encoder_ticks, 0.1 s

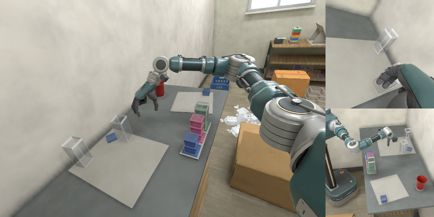R joints 87 105 -78 96 107 -64 -19, 402 -526 186, -1 6 -100, 99 16 0, 69, tips 15 5 124, 24 89 126, 7 89 125, -10 40 66, -21 39 60. Torso joints 608. Base. Camera 339 59 577, -2 -83 -56, -99 11 -13
3038,3240,1158,3141,3261,1315,1831,69,15,5,124,24,89,126,7,89,125,-10,40,66,-21,39,60,608,0,0,2048

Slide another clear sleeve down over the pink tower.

3004,3140,1189,3082,3119,1352,2031,69,15,4,124,24,89,126,7,89,125,-10,40,66,-21,39,60,608,0,0,2048
